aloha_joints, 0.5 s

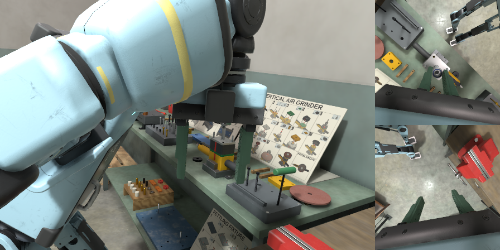R joints 154 78 -91 122 -64 115 -40, 344 -382 258, -1 -1 -100, 100 0 -1, 68. L joints 142 55 -96 113 -62 91 -61, 427 228 195, -11 -18 -98, -87 50 0, 24. Torso joints 388. Base. Camera 314 -738 407, -2 97 -24, 100 3 7
[2.473, 0.968, -1.674, 1.974, -1.078, 1.592, -1.067, 0.22, 2.694, 1.363, -1.583, 2.127, -1.114, 2.009, -0.703, 0.62, 0.388, 0.000, 0.000, 0.000]

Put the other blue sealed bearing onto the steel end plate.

[2.455, 0.973, -1.679, 1.986, -1.095, 1.576, -1.068, 0.01, 2.694, 1.363, -1.583, 2.127, -1.114, 2.009, -0.703, 0.62, 0.388, 0.000, 0.000, 0.000]
